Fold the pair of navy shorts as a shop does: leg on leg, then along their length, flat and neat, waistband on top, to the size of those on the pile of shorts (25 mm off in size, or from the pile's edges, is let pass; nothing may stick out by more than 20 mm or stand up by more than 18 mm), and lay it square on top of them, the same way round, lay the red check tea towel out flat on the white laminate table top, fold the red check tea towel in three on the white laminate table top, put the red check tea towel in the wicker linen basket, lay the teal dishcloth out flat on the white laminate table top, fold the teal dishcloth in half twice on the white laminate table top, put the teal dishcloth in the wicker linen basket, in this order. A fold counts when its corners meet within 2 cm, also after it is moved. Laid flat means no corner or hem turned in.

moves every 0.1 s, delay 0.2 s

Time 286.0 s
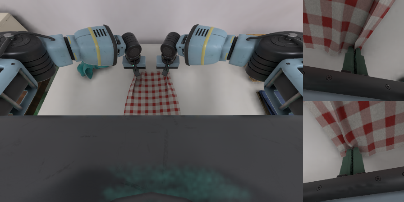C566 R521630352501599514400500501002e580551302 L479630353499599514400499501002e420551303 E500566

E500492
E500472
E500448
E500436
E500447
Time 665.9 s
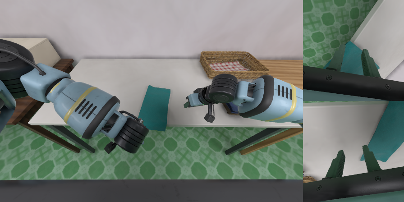C550 R549608331486590541403496476040e624558272 L478615304485585550466448578036e422532300 E500550

R495502482510490492500 L500504497510515503500
R495504482509490492500 L500505497510515502500
R494505483508490490500 L500505497509512502500
R494505485508491488500 L500504498508509501500
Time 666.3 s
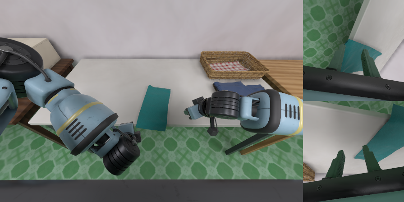C550 R547609323490585552408512462040e625559269 L478617302496575566486435574036e425533300 E500550

R493505487508491487500 L501504499507507500500
R492506487508491486500 L501505498506505500500
R491508486508491485500e484508514 L501506498506505500500
R490509485508491485500e482509514 L501506499506505499500e502513501
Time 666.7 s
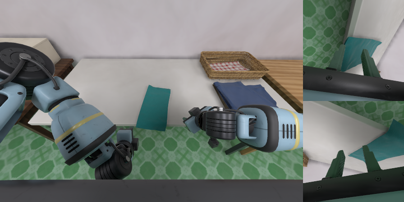C550 R544611316496579561418532452040e623563271 L478619301505567574498426567036e428536301 E500550

R490508484508490485500e480511514 L501506499506505499500e498515500
R490509484508491486500e479513513 L501506499506505500500e497516500
R489509485508491486500 L502505499506505500500e498515500
R489508486508491486500 L502504500506505500500e497514499
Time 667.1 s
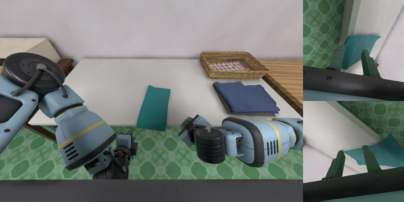C550 R541614310502572569433552448040e615567277 L478621301511561579501421561036e429542301 E500550

R490508487508491485500 L502505499506506500500e497514499
R490508488508491485500 L502505499506505499500e497514499
R488509489508491486500 L502506500506505499500e496516498
R486511489508492488500e473518505 L502506501506504499500e494517497
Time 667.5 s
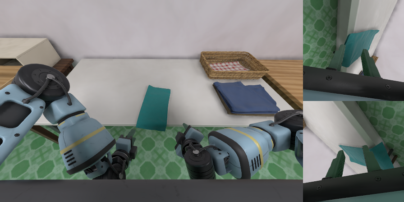C550 R536618303507561579457573447040e605572282 L479624300518552583506415552036e428548301 E500550

R485513491508495491500e486539485 L502506501505502499500e495517497
R486513494507497494500e494546474 L502506501505501499500e496516497
R488514494506498495500e493538476 L502506502505500500500e497516497
R484515495508498494500e486530482 L501507503505500500500e497516496
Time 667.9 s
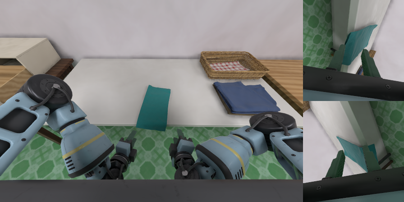C550 R530622299507549587477585453040e595582282 L480626300524545586507411544036e427555299 E500550

R478520496511497492500e478529483 L502510504506500499500e498520495
R476522497511496492500e477529483 L503511504507500498500e498522494
R480518497509496493500e483524483 L502509503506500498500e499519495
R487512498507498495500e489516487 L502506502504500499500e499512496
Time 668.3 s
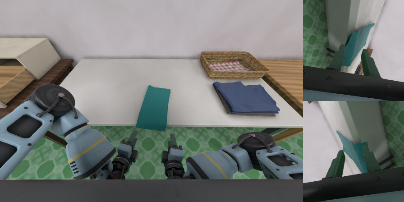C550 R523629297509538592487592464040e589597274 L481630302524537590507407537036e425563298 E500550

R494506499e495507493 L501503501502500500500
hold
hold
hold
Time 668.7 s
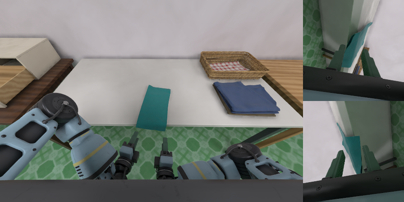C550 R516635296508527596495596473040e583604268 L481632303524531592505405531036e425568296 E500550

hold
R500502503502500500526 L500501502501500500500e497502499
R500504506504500499500e502504495 L501502503502500500500e494506497
R500507509506500499500e503508489 L501503505503500499500e493508496
R501509511508500499500e503509487 L500504506503500499500e494508496
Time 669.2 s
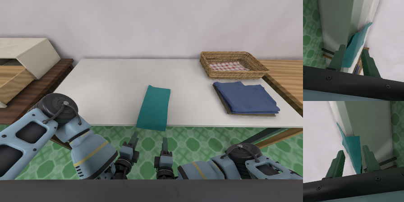C550 R516635297508526596495596474045e583604268 L481633303524530592505405530036e424569296 E500550

R501509512509500498500e501509487 L501504507504501500500e495508496
R500508512509500498500e501509487 L501505508504500500500e495508496
R500506513507499499500e501508488 L501504509503500499500e495507496
R501505515505499499500e502506490 L501502509503500499500e494506496
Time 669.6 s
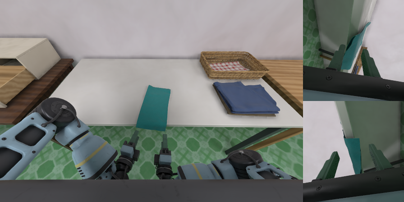C550 R517638301508517598497599483066e584608263 L482634305525527593504404526036e422572294 E500550

R502504516e503504492 L501501510e494504497
R501502516501500500500 L502501511502500500500e494503497
R501500516 L502500513502500500500e494502497
R501500517 L502500512e494502497
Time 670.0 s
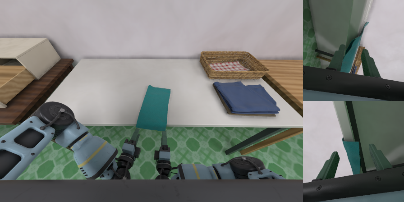C550 R517641307508507599499600493066e585611259 L482635309525522594504402521036e420575292 E500550

R502500516 L502500512501500499500e494503498
R502500515 L502501511502500499500e495503498
R502500513 L501500510e495503497
R501500510 L501500507e494503497
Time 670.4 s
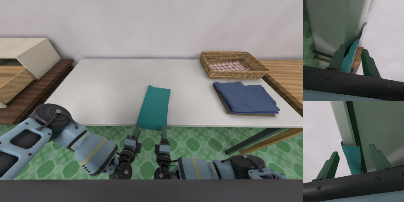C550 R518641315508507599499600493066e585609261 L483636315525519595503402519036e417576291 E500550

Le496503498
R500500501 L500500501
hold
hold
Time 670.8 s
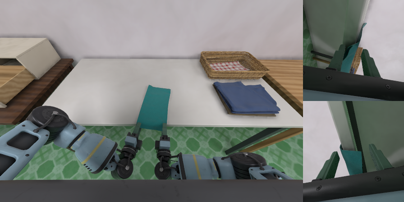C550 R518641319508507599499600493066e585608262 L483636318525518595503402518036e415577290 E500550

R500497500
R500494500
R500492500
R500493499
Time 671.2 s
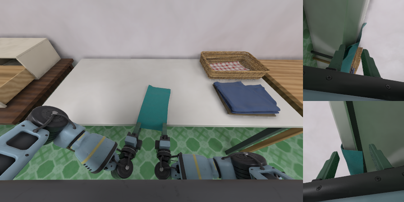C550 R518640319508507599499600493066e585608262 L483635318525518595503402518036e415577290 E500550

R500494498
R500494497
hold
R500499499
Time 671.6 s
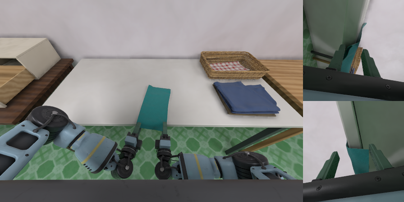C550 R518638318508507599499600493066e586607263 L483635318525518595503402518036e415577290 E500550

hold
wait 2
R499498495498500500476 L500498500501500500484
R498496492496500501500 L500496500e494502497
R499497494
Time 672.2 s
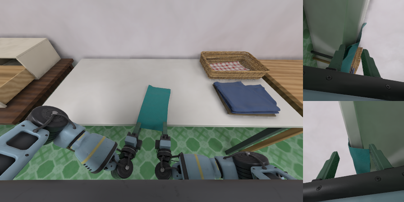C550 R518637318508507599499600493066e586607263 L483635318525518595503402518036e415577290 E500550

hold
hold
hold
hold
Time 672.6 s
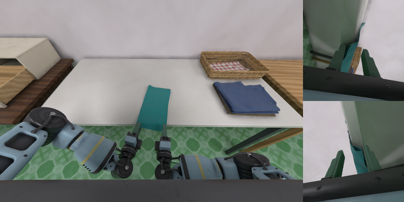C550 R518636315508510599498599490042e587608262 L483635318525517595503401517036e414578289 E500550

hold
hold
R500498497496500500476
R499497494493500501500
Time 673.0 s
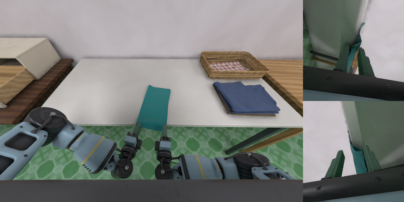C550 R518636315508510599498599490042e587608262 L483635318525517595503401517020e414578289 E500550

R499497495494500501500
hold
hold
hold
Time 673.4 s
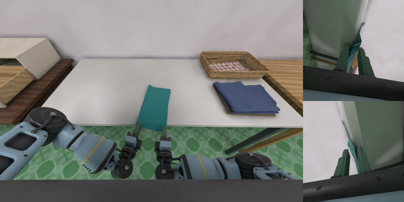C550 R517635314508518598497598483018e588607262 L483635318525517595503401517020e414578289 E500550

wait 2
R500501500500500500482 L500501500e497502498
L500503500e495506495
R500502500 L500504500e494507494
L500504500e495506495
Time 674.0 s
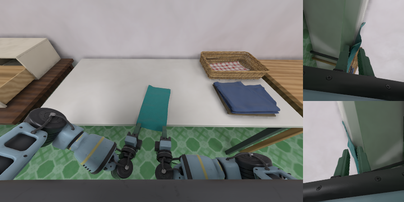C550 R517635314508518598497598483018e588607262 L483635318525517595503401517020e413578289 E500550

Le497504497
hold
R500500500
hold
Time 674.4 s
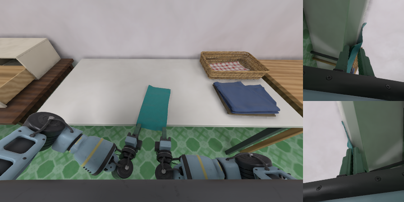C550 R517635314508518598497598482003e588607262 L483636318525517595503401517020e412581287 E500550

hold
L501499500499500500490e497501498
L501498500499500500490e494502496
L500498500500500500495e493503496
L500498501500501500495e494503496
hold
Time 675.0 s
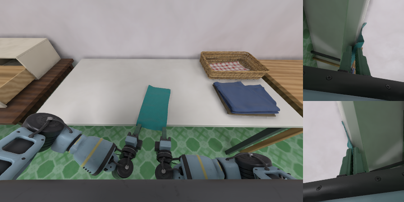C550 R517635314508518598497598483003e588608262 L484636318525518595503402517010e410582286 E500550

L500499500
hold
hold
hold
